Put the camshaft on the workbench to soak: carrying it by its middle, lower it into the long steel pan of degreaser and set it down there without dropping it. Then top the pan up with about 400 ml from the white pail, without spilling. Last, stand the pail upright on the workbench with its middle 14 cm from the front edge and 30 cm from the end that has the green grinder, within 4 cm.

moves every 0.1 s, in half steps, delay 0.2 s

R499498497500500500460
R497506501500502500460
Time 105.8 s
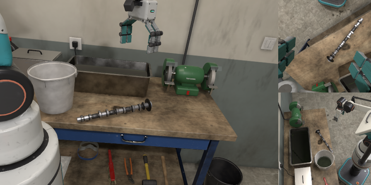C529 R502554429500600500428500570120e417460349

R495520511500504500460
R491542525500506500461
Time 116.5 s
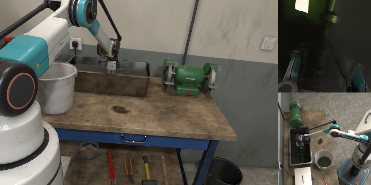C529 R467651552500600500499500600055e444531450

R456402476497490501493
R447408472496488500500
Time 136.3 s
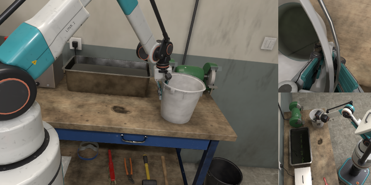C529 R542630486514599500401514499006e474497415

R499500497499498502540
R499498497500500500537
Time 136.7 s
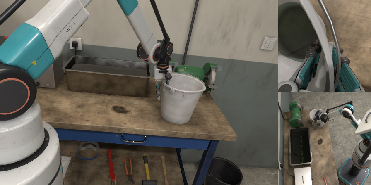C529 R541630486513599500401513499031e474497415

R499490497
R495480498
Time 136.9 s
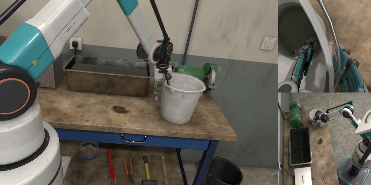C529 R541630486514599500401514500046e474497415

R490466498
R488452497
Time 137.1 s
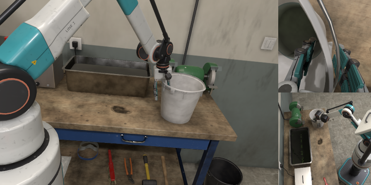C529 R541630486514599500401514500048e474497415

R486436496
R486418498
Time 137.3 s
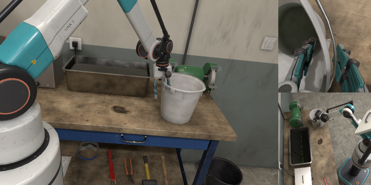C529 R540627486513599500401513500048e472495414

R486404498
R488400497
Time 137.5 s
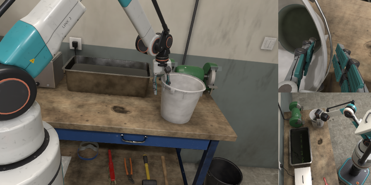C529 R539620486513599500401513500048e470491411

R488400497500498500533
R486398498
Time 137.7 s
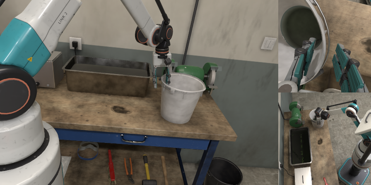C529 R537610486513599500401513500047e466486407

R486402498
R488406497
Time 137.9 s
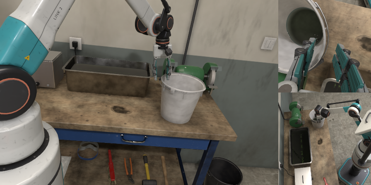C529 R536599486513599500401513499047e462481403

R493422497
R495448498
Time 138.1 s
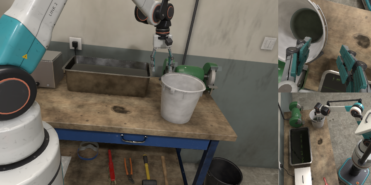C529 R535591486513599500401513499067e458477399

R496470498
hold
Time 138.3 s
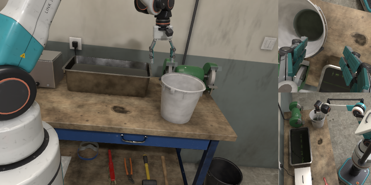C529 R533579486513599500401513499080e456475397

hold
hold
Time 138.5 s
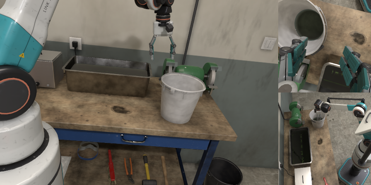C529 R533576486513599500401513499080e455474396

hold
hold
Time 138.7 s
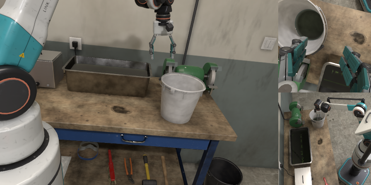C529 R533576486513599500401513499080e455474395

hold
hold
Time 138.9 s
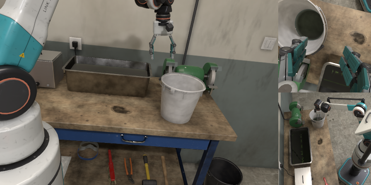C529 R533576486513599500401513499081e455474395

hold
hold
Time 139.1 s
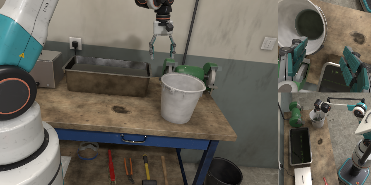C529 R533576486513599500401513499081e455474395

hold
hold
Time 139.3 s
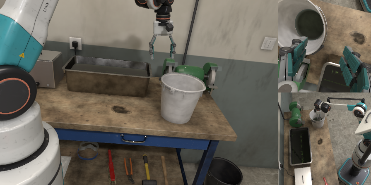C529 R533576486513599500401513499080e455474395

hold
hold
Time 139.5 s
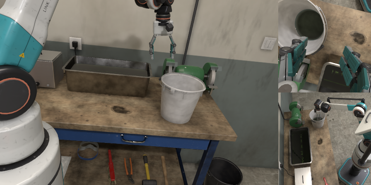C529 R533576486513599500401513499081e455474395

hold
hold
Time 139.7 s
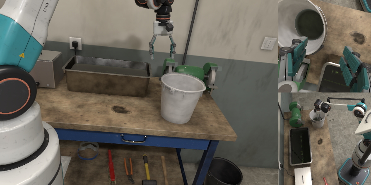C529 R533576486513599500401513499081e455474395

hold
hold
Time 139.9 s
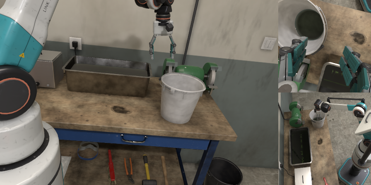C529 R533576486513599500401513499081e455474395

done
